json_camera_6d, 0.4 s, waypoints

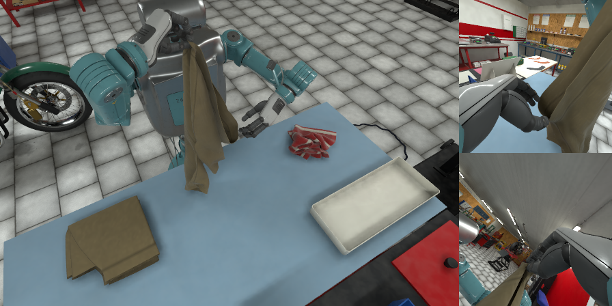R -97 -256 558, 53 -17 83, 35 -84 -40, 0, tips 12 36 124, 21 46 124, 8 49 126. L 47 -90 786, -74 33 59, 13 -79 60, 36, tips 15 -21 124, 21 -72 125, 4 -72 125. Base. Camera 956, -2 -59 -81
{"right": {"position": [-0.097, -0.256, 0.558], "rotation": [-0.769, -0.507, 0.389, 0.352, -0.844, -0.404], "gripper": 0.000, "thumb": [0.012, 0.036, 0.124], "index": [0.021, 0.046, 0.124], "middle": [0.008, 0.049, 0.126]}, "left": {"position": [0.047, -0.090, 0.786], "rotation": [-0.663, -0.519, -0.540, 0.132, -0.791, 0.598], "gripper": 0.036, "thumb": [0.015, -0.021, 0.124], "index": [0.021, -0.072, 0.125], "middle": [0.004, -0.072, 0.125]}, "base": [0.000, 0.000, 0.000]}

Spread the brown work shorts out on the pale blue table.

{"right": {"position": [-0.097, -0.257, 0.558], "rotation": [-0.769, -0.506, 0.389, 0.351, -0.844, -0.404], "gripper": 0.000, "thumb": [0.019, 0.066, 0.111], "index": [0.019, 0.030, 0.115], "middle": [0.005, 0.038, 0.119]}, "left": {"position": [0.022, -0.082, 0.809], "rotation": [-0.662, -0.523, -0.537, 0.141, -0.790, 0.597], "gripper": 0.036, "thumb": [0.015, -0.021, 0.124], "index": [0.021, -0.072, 0.125], "middle": [0.004, -0.072, 0.125]}, "base": [0.000, 0.000, 0.000]}
